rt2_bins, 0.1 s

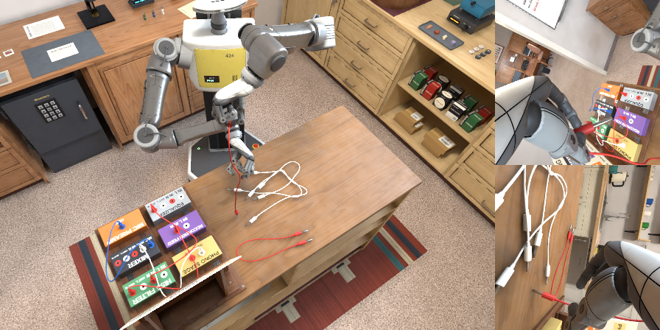R 605 43 124, 74 -37 -56, 45 89 0, 12, tips 16 31 122, 18 71 124, 7 47 80, -11 43 71. L 673 20 518, 38 0 -92, -1 100 0, 0, tips 18 -38 122, 19 -61 123, 7 -49 67, -11 -46 60. Base. Camera 1325 20 1288, -55 5 -83, 6 100 2

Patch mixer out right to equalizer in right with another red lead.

0 140 129 120 130 135 125 225 128 128 128 128 128 128 128 128 128 128 128 128 128 128 128 128 128 128 255 128 128 127 128 128 128 128 128 128 128 128 128 128 128 128
